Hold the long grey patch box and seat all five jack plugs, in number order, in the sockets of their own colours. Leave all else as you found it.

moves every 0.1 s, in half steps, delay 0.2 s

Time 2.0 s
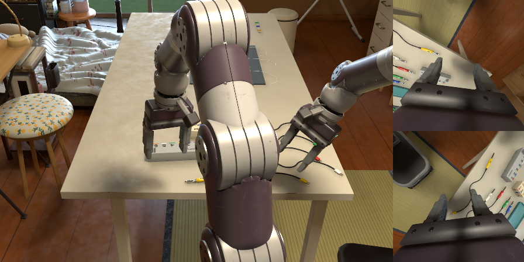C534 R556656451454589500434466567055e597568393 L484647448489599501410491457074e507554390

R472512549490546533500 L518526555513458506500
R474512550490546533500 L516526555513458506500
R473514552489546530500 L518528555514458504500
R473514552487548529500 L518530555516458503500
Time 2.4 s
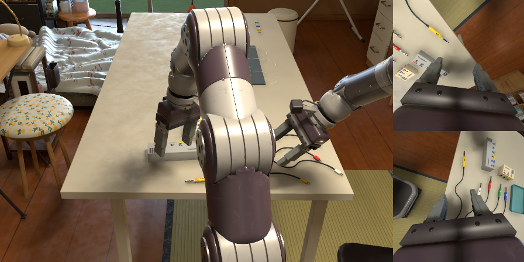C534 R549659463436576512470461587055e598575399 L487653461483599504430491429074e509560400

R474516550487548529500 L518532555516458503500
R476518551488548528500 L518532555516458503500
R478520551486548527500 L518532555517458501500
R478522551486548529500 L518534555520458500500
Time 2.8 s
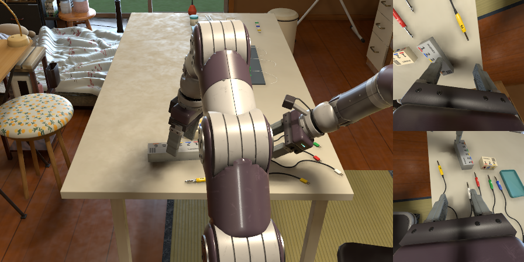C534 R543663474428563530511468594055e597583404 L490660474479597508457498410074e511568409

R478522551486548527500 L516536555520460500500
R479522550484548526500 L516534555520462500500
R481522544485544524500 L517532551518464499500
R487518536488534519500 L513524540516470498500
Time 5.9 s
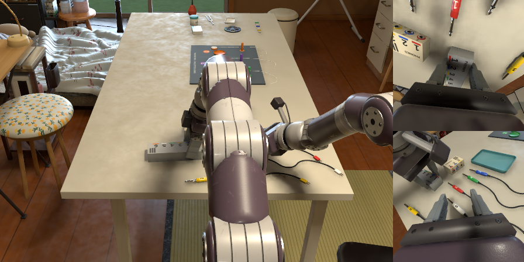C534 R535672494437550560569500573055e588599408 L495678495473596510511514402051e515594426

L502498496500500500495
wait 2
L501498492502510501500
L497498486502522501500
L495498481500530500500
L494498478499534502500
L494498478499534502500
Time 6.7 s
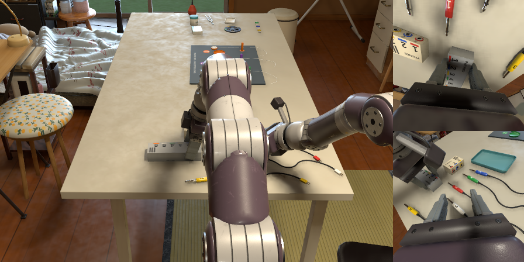C534 R535672494437550560569500573055e588599408 L495678494474596513505515401051e514591425

L492498477500534500500
L492498477500536500500
L492498479500536500500
L490498478499534502500
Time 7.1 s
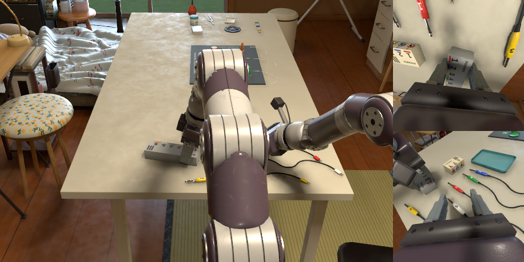C534 R535672494437550560569500573055e588599408 L493679489478596520476515404051e512585421

L490496478499534502500
L487496479500534500500
L488496482500534500500
L486496481500534500500
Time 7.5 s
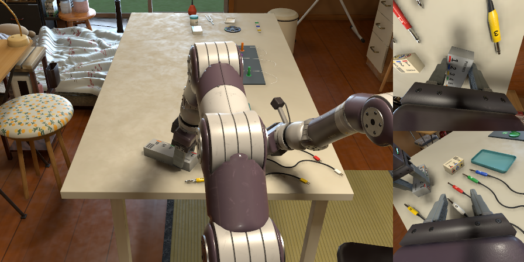C534 R535672494437550560569500573055e588599408 L491679484484596525450514414051e509580417

L486496481500536500500
L486496483499536502500
L486496483499536502500
L486496483500534500500
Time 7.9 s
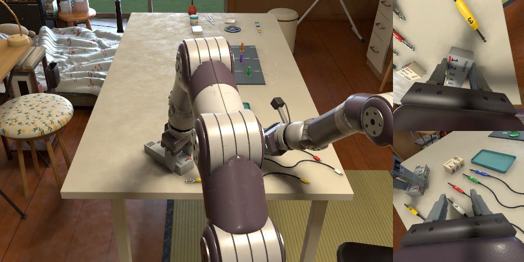C534 R535672494437550560569500573055e588599408 L488679481492596528429515431051e504577414

L484496482500534500500
L483496484499536502500
L482498486499536502500
L484498487502536501500
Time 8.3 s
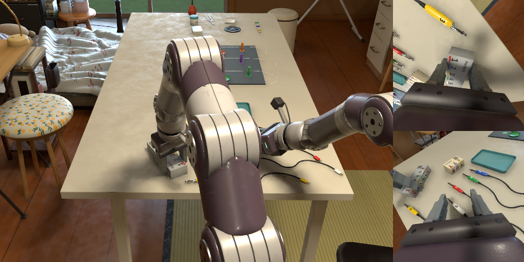C534 R535672494437550560569500573055e588599408 L485679477500596529413514453051e500577412

L485498485502536501500
L482496486500534500500
L483498488499534502500
L483498493499536502500
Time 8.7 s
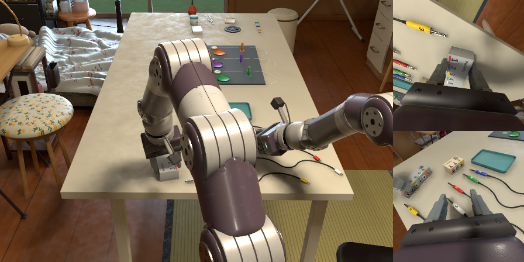C534 R535672494437550560569500573055e588599408 L481679475508595529403514479051e495577411

L482498490500536500500
L482498490500534500500
L482498492500534500500
L483498493500534500500
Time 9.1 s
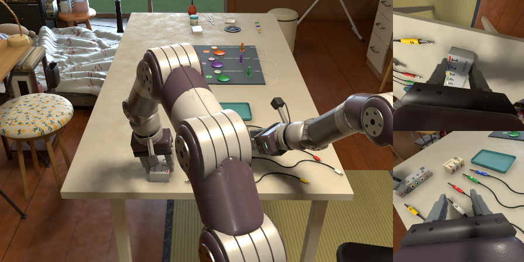C534 R535672494437550560569500573055e588599408 L477679473515596525401514507051e491580410

R500500500500500500491 L485498496502536501500
R486506512 L485498496502536501500
R471514522 L486498496500534500500
R461520531 L486498498500528500500
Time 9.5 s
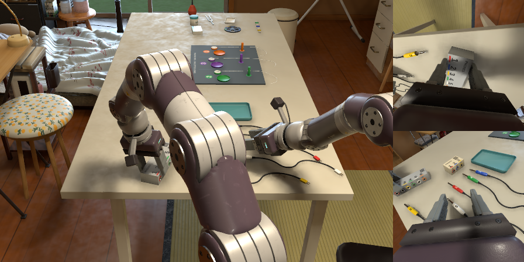C534 R535672494437550560569500573053e588599408 L473679471521596520407514534051e487583411

R458524536500498500500 L488498497500522500517
R468524530 L495498496500514500500
R479524519 L501498498503504499500
R490524509 L507494505511498500500
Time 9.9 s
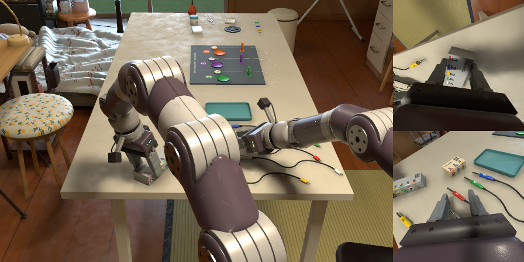C534 R526677501436550558568500574046e584612411 L469679471525596514417514554067e484586413

R495524502502500501488 L512492512520498500500
R498512499 L516492518526498496500
R501502498500500500484 L515492522530498496500
L512492518528498497500
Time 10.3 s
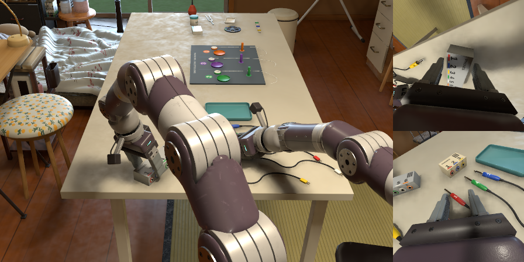C534 R523682504436550558568500574039e583624412 L470678473526594521418510556068e484585411

L510492513520498498500
L506496507513498499500
L504498502504500500500
hold
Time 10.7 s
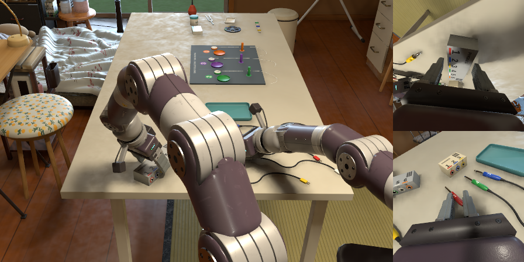C534 R523682505436550558568500574023e583626412 L473677477528587540417501556068e485583408

R502502496500500500477 L501498498500500500460
L501498498500500500460
L501496498500500500460
L501496498500500500490
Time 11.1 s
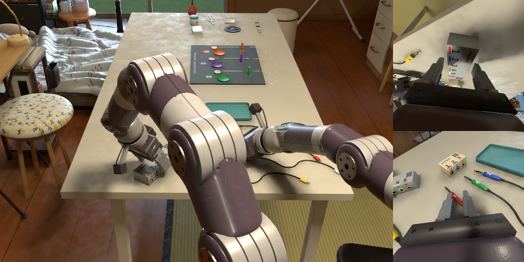C534 R523682505436550558568500574023e583625412 L473677477528587541417500556068e485583408

L501496498500500500490
R502502496 L501498498500500500490
hold
hold
hold
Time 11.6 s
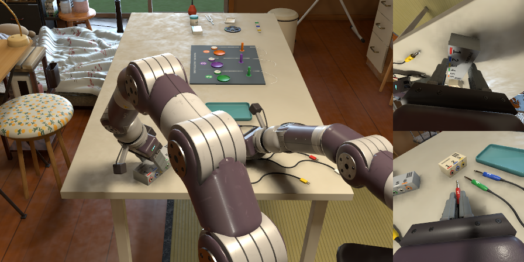C534 R523682505436550558568500574011e583625412 L473677477528587541417500556050e485583408

L503496499
hold
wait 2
R502480496 L501500498
R498458490500498500500 L501502498
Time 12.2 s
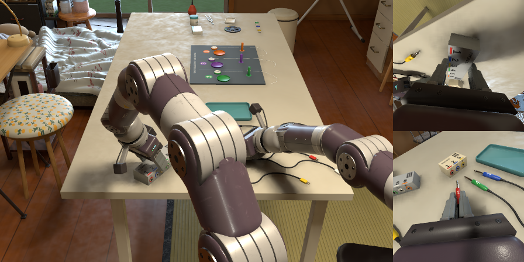C534 R523682505436550558568500574011e583625412 L473677477528587541417500556050e485583408

R483444469500496500500
R470448444500496500500
R456456425500494500500
R448466413500492500500
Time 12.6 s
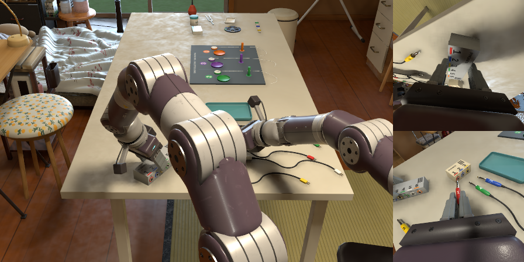C534 R520674501435550558566500575011e582616411 L473677478528587541417500556050e485583408

R445476405500492500500 L501502498
R443486404500492500500
R443500404
R443514406498494499500
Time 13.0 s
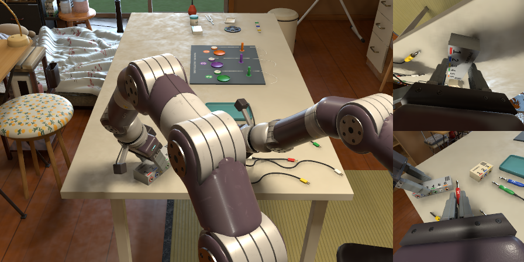C534 R509668482433549555563500578011e576599403 L473677478528587541417501556050e485583408

R444524408500492500500e461492468 Le499506502
R446530412500492500500
R452534429500494500500
R460534452500496500500
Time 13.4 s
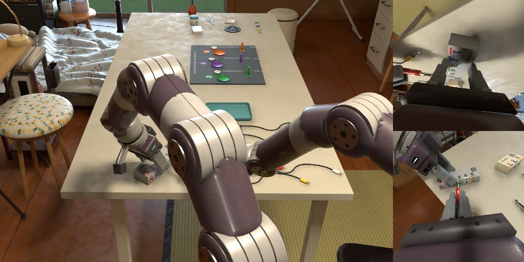C534 R496671462430550552559499581011e568594394 L473677478528587541417501556050e485584408

R469532480
R476528501
R489518504
R499504502
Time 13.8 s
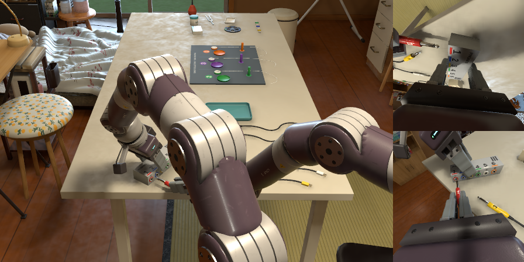C534 R488678454429550550557499582011e561599390 L473677478528587541417501556050e485584408

hold
hold
R501498498
hold
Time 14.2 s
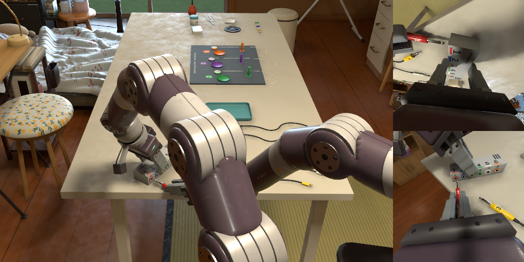C534 R487681455429550550557499582011e560602391 L473677478528587541417501556050e485584408

hold
R499496497501498503500 L502502496
R496494498
R496494500501498503500
R496496500
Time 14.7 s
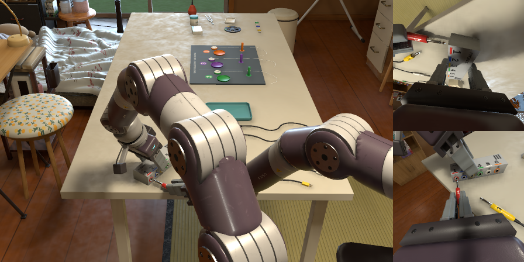C534 R486681455428549549557500582011e560602391 L473677478528587541417500556050e485584408

R494496504
R491496505
R489498506
R488498508
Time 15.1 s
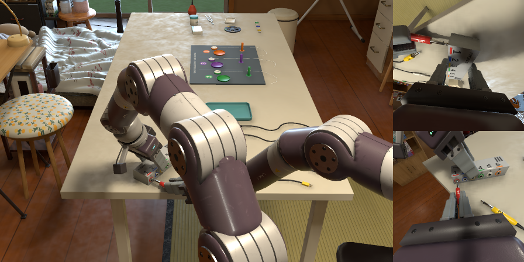C534 R485680455428548549556500583011e560603391 L473677478528587541417500556050e485583408

R486496507500502500500
R485496509
R480496511502504501500
R480496511
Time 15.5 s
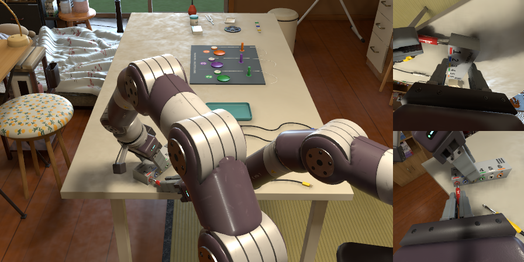C534 R482681457428549549557500582011e559605392 L473677478528587541417500556050e485583408

R480492511501502503500
R479492513501502503500
R478492515
R481492514
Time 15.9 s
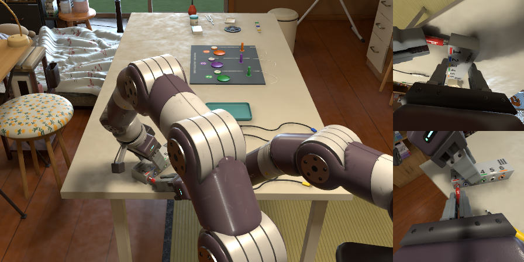C534 R479681459429550550558500581011e557608392 L472677478527587542418498557050e485584408

R487492510
R490492509503502503500
hold
hold
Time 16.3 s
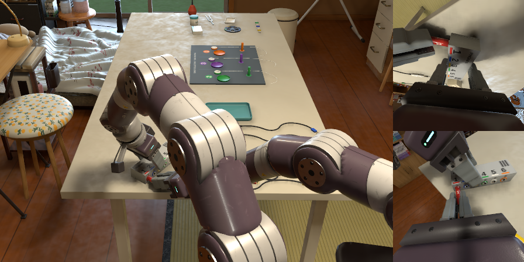C534 R477681461430550551559500581011e556610392 L472677479526587543418496557050e485584408

hold
R500492500503498503500
R509492493503494503500
R512494492
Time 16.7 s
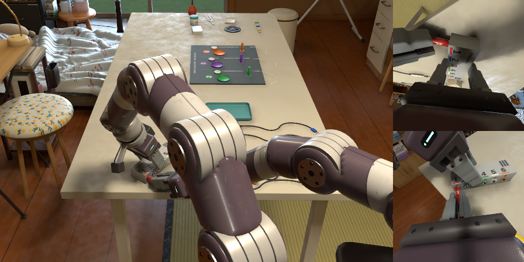C534 R477681461430550551559500581011e556611392 L472677479526587543418497557050e485584408

R512496492501498503500
R509496495502498501500
hold
hold
